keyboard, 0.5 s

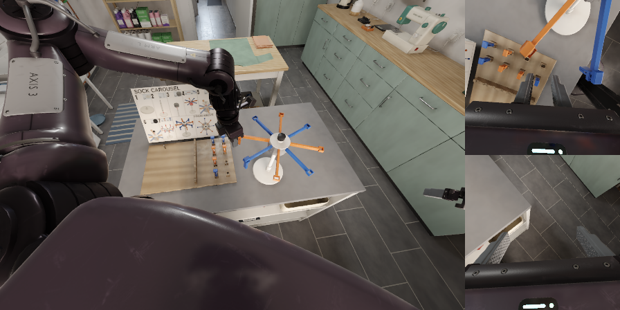R 570 386 109, 40 83 39, 86 -20 -47, 110. L 0 472 370, 11 99 7, 45 1 -90, 29. Base. Head 22 57. Camera 1610, 0 84 54, 100 0 0

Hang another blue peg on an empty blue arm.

L> a66 f85 w105 k2 e12 j5
